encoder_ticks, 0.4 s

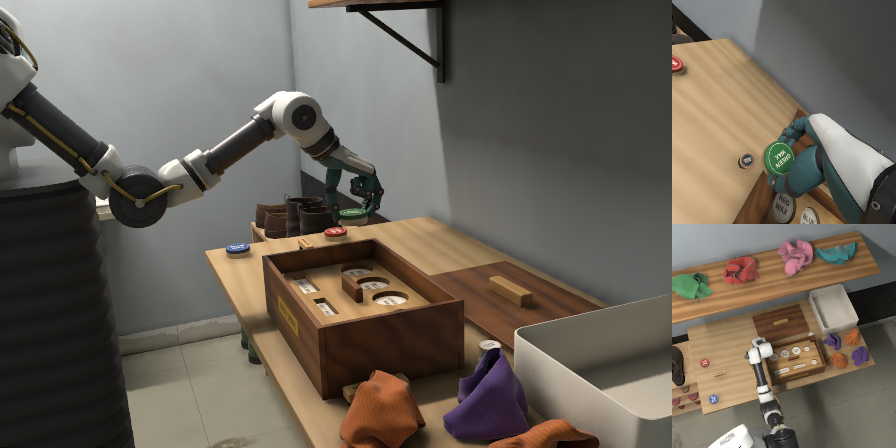R joints 35 -1 85 2 -82 -6, 611 -209 156, 0 0 -100, 99 11 0, 49, tips 15 14 124, 24 77 126, 6 78 125, -10 42 57, -22 41 51. Torso joints 378. Base. Camera 179 -1340 476, 32 91 -27, 94 -35 -6
2449,2032,3018,2075,1112,1982,49,15,14,124,24,77,126,6,78,125,-10,42,57,-22,41,51,378,0,0,2048

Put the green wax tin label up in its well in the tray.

2437,2089,3033,2020,1103,2142,34,16,28,122,23,69,125,6,70,123,-11,42,56,-22,41,51,378,0,0,2048
